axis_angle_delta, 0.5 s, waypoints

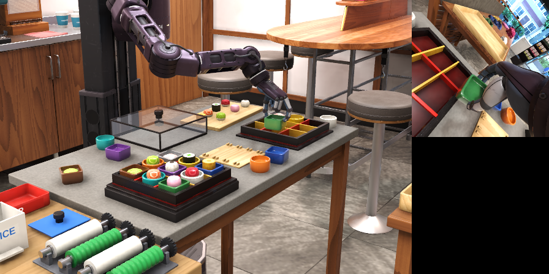R 585 -132 99, 0 0 -100, 100 -10 0, 54, tips 12 5 105, 20 71 106, 5 71 105, -8 34 48, -18 34 44. Base. Camera 1085 -1774 607, -39 86 -32, 91 41 -1

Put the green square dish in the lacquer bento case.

position: 4.4 4.5 -0.9; rotation: 0.00 -0.03 -1.00 8.9; gripper: 4.0; thumb: 0.1 1.2 0.0; index: -0.1 -0.6 0.0; middle: 0.0 -0.6 -0.1; ring: 0.0 0.0 0.0; little: 0.0 0.0 0.0
base: 0.0 0.0 0.0
